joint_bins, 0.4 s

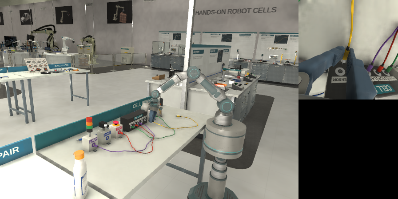R joints -19 43 88 17 43 17, 631 257 45, 6 23 -97, 17 96 23, 11. Torso joints 227. Base. Camera -21 1874 736, 37 -89 -27, -92 -40 4

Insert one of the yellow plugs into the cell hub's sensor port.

128 129 127 128 128 128 18 128 128 128 128
